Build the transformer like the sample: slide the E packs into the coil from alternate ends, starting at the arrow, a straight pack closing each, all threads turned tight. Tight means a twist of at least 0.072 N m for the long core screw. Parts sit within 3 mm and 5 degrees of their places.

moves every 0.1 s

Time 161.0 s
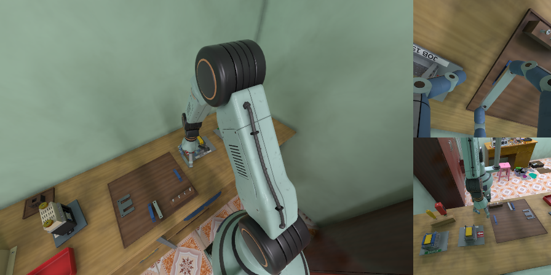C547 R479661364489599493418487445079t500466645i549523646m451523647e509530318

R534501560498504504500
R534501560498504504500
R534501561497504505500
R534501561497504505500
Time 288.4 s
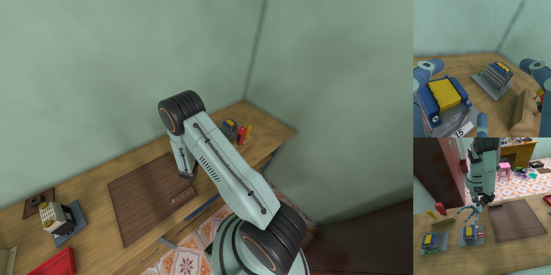C547 R496654391529513595595512470114t500434647i556532647m444532647e482560329

R489502478494504520500t500505500i491495500m510494500
R488503474493505523500t500506500i491494500m510494500
R487503472492506525500t500508500i490494500m510494500
R487503473492507524500t500509500i490494500m510494500
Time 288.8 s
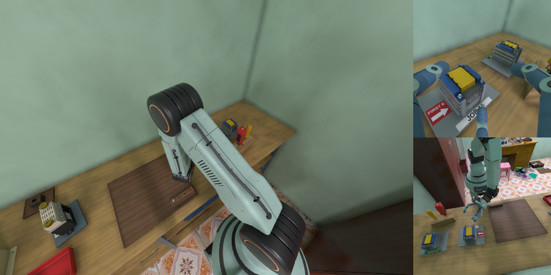C547 R491656381528531591584539461091t500442647i544526647m457525647e480551319

R487503473492509524500t500509500i490494500m510494500
R488503473492510523500t500508500i490494500m511494500
R487503473492510523500t500508500i489494500m511494500
R487503473491511522500t500511500i489494500m511494500
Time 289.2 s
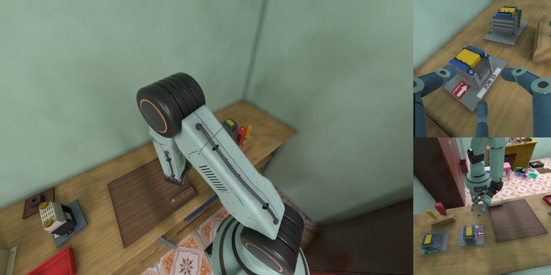C547 R486658369525550583559560446065t500452647i533519647m469518647e482541310

R488503473491513522500t500512500i489494500m511494500
R487503474491514521500t500512500i489493500m511494500
R487504474491514520500t500512500i489493500m511493500
R487504474491515519500t500512500i493496500m505497500
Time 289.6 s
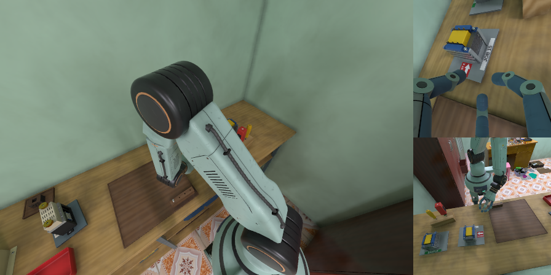C547 R480660356522567570526566429035t500467647i520511647m481511647e486534303

R488503473490516519500t500512500i494497499m506497499
R488503473489517518500t500513500i496498499
R488503474490517517500t500502499i496497498m505497498
R488504474490518516500t500500499i499499500m501499500
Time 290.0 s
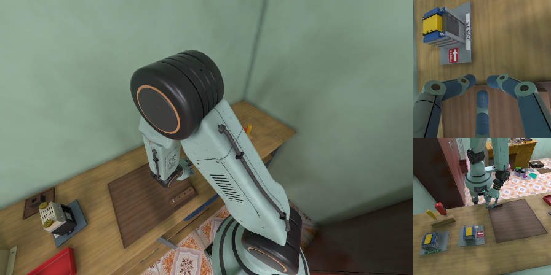C547 R475662344517582555490557419017t500481647i514508646m487508646e490529298

R488504474489519515500t500502499i498499499m501499499
R488504474489520514500t500508499i495497498m505497498
R488504474488520513500t500508498i494497497m506496497
R488504474488520512500t500499501i501501501m498501501
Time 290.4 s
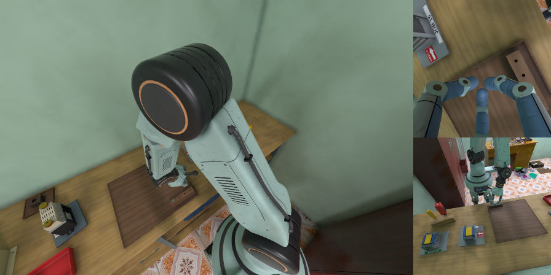C547 R469664332512592537455538419008t500486645i509505645m491505644e492527295

R488504474488521511500t500499501i501501501m498501501
R488505473488522510500t500498501i504502502m496503502
R488505473487522509500t500501500i499499500m501500500
R488505474487521508500i502501501m498501501
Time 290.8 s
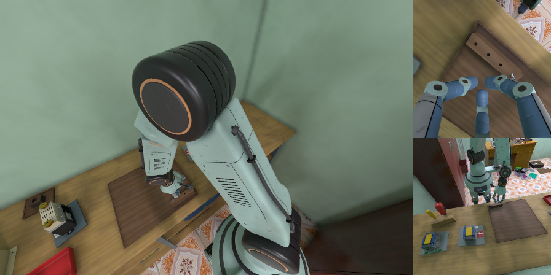C547 R464666320506598517426516435012t500484646i511506646m489507646e493526295

R489505476487520507500t500501501
R491505480489517505500
R494505485492513503500
R497505491495507501500
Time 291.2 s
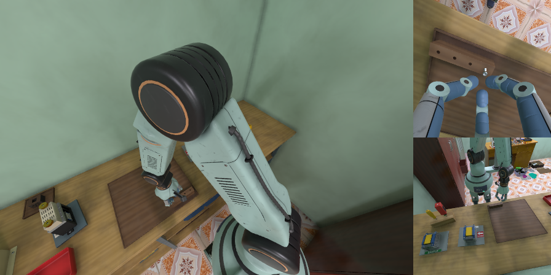C547 R459668311501600502411502455014t500485647i513507646m487507646e492527295

R500504497
R501504500499500500500
R500505500
R500505500
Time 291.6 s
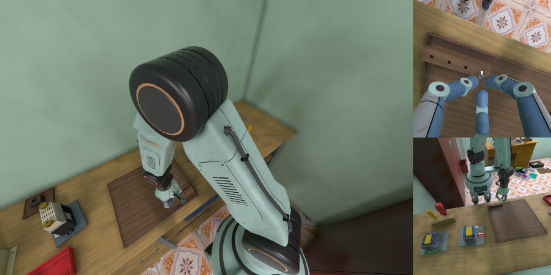C547 R459670310501600499410500456014t500485647i513507646m487507646e490528296

R500505500
R500505500
R500504500
R500504500
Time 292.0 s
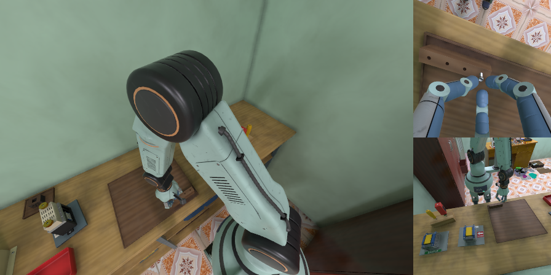C547 R459672310501600499410500456014t500485647i513507646m487507646e489529297

R500503500
R500502500
hold
hold
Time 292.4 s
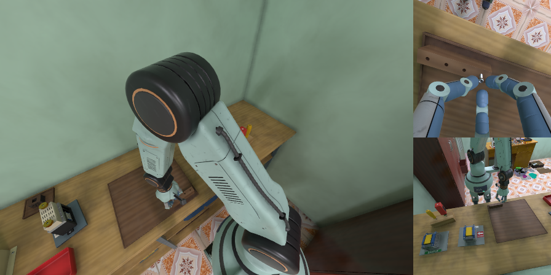C547 R459673310501600499410500456014t500485647i513507646m487507646e488530297

R501504500
R501508501
R500511501
R500511501
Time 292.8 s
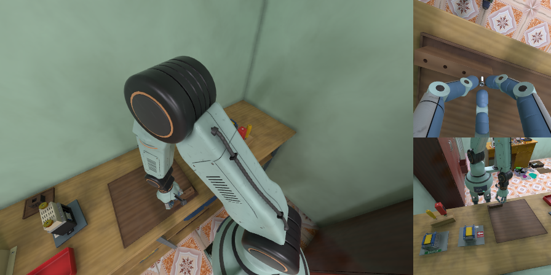C547 R459676310501600499410500456014t500485647i513507646m487507646e486532299

R500509501500500501500
R500506500
R500504500
hold
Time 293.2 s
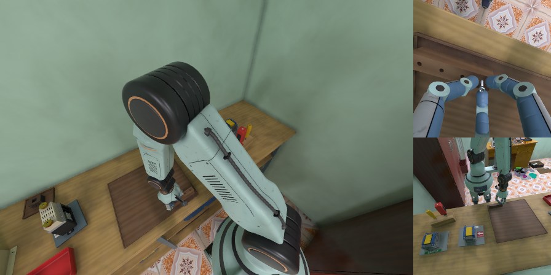C547 R459679310500600499410500456014t500485647i513507646m487507646e484534300

R500500500
Rt500506499i496498500m504498500
hold
Rt500506500i496498500m504498500
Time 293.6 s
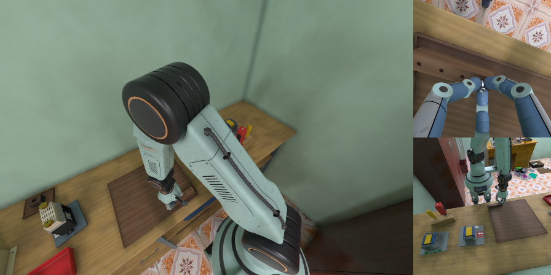C547 R459679310500600499410500456006t500490646i510506647m490506647e484534300

Rt500504500i495497500m504497500
Rt500504500m504497500
Rt500501500m503498500
Rt500504497i495497496m506497496
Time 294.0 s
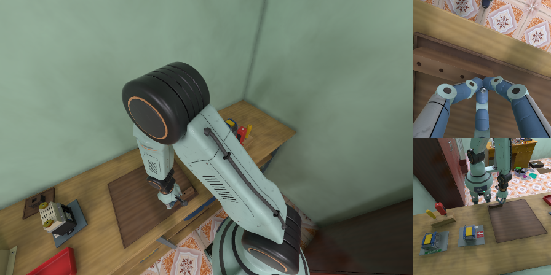C547 R459679310500600499410500456002t500492647i508504648m492505648e484534300

Rt500508495i490494493m511494493
Rt500511493i486492490m514492490
Rt500510495
Ri487493492m513493492
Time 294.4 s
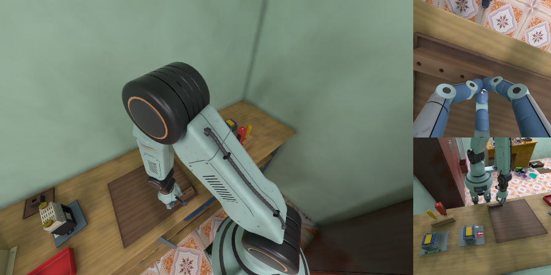C547 R459679310500600499410500456000t500494646i507503646m493503646e484534300

hold
hold
R500498500t500508496i488495493m511495493
R500495500t500507496i489495494m510495494
R500489500i490495494m509495494
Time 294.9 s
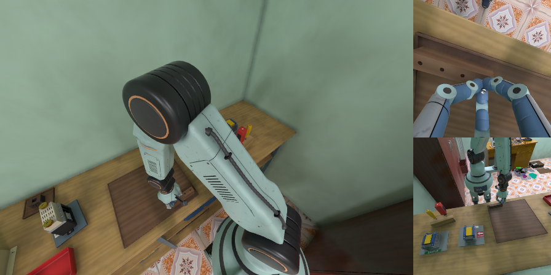C547 R459678310500600499410500456000t500494646i507504646m493504646e485533299

R500484500t500506497i491495495
R500480500i491496495m509496495
R500479500500500499500t500505497
R500482501i492496495m508496495
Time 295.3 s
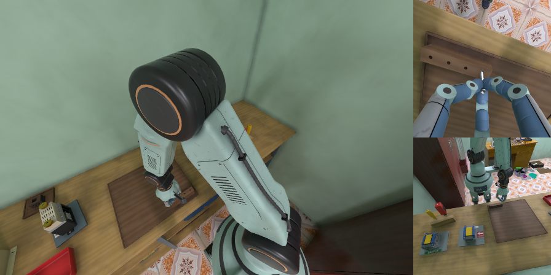C547 R459670310500600499410500456000t500494646i507504646m493504646e491528296

R500487501
R500493500
R500497500t500505498
Rm508496496
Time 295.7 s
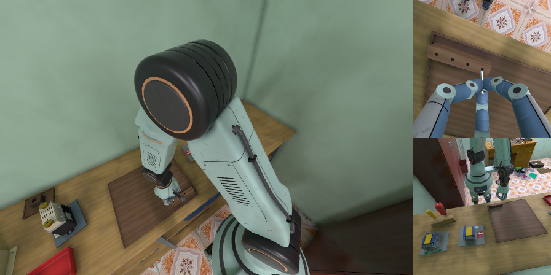C547 R459666310501600499410500456000t500494646i507504646m493504646e493526295

hold
hold
R500495500
R500491501
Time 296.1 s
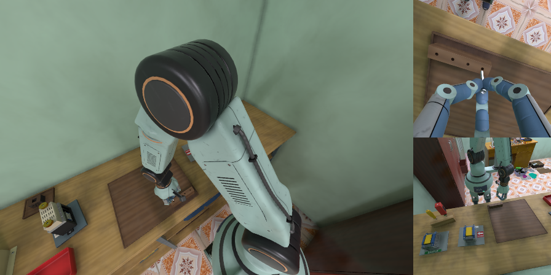C547 R459665310501600499410500456000t500494646i507504646m492504646e494525295

R501492506
R503494515
R505496530
R506496543
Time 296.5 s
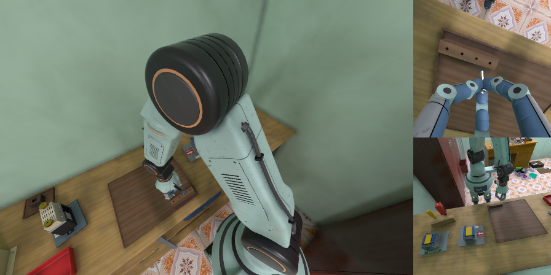C547 R460662317500600499410500456000t500494646i507504646m492504646e497525297

R508496551
R509496554
R509496555
R508496555
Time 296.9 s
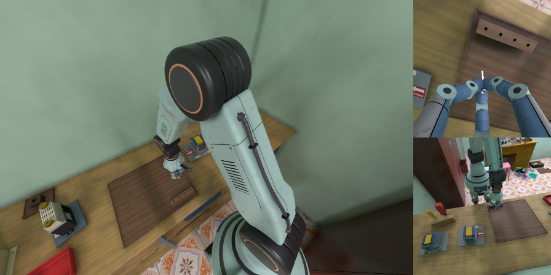C547 R463661340500600498410500456000t500494646i507504646m492504646e500528307

R508495555
R508496554
R509496554
R509495554
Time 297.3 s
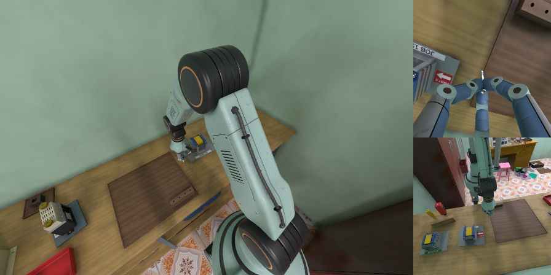C547 R467659363500600498410499456000t500494646i507504646m492504646e502533317

R508495555
R508496554
R509496554
R509496554
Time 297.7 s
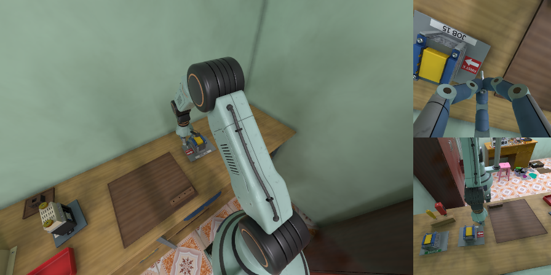C547 R470657387500600498410499456000t500494646i507504646m493504646e503541328

R508496550
R506497543i492497496
R504501530
R502505516
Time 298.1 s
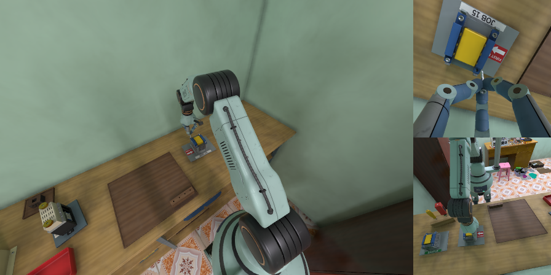C547 R473656405500600498410499456000t500494646i507504646m492504646e504551338

R501504506
R501503501
R500501500
hold
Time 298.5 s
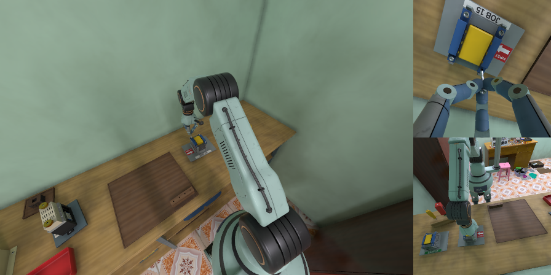C547 R473657407500600499410500456000t500494646i507504646m492504646e504553339

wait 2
R500501500
R499503500
R499504500
R499504500
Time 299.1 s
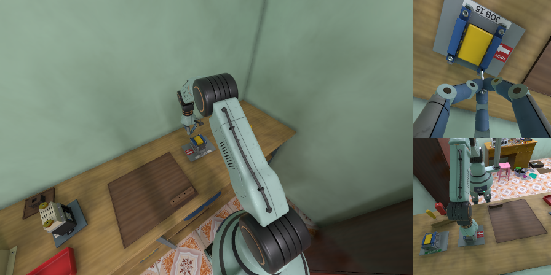C547 R473658407500600499410500456000t500494646i507504646m492504646e504553339

R500505500
R500505500
R500505500m509497495
R500504500
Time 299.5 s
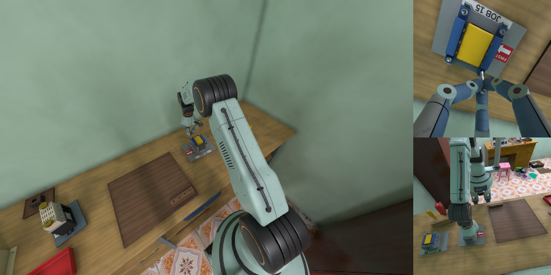C547 R473660407500600499410500456000t500494646i507504646m493504646e504554340

R500505500
R500505500
R500505500
R500505500
